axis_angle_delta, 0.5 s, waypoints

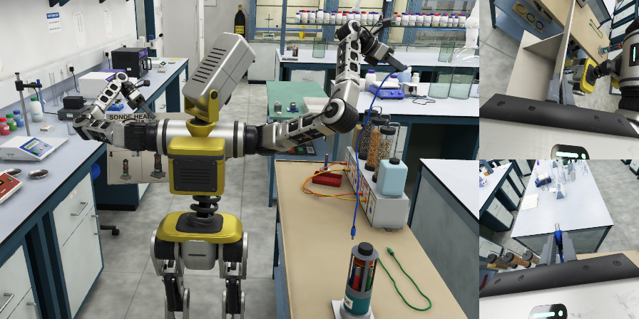R 90 -645 669, 9 -86 -50, -99 -10 0, 14. L 415 259 377, -25 -70 -67, -86 -15 48, 3. Base. Camera -1256 -170 886, 92 3 -38, 4 -100 2

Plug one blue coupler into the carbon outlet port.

right position: -0.1 0.0 0.0; rotation: 0.35 0.17 -0.92 0.1; gripper: 0.0
left position: 0.0 0.0 0.1; rotation: -0.61 0.79 -0.13 0.3; gripper: 0.0
base: 9.2 0.0 -0.2
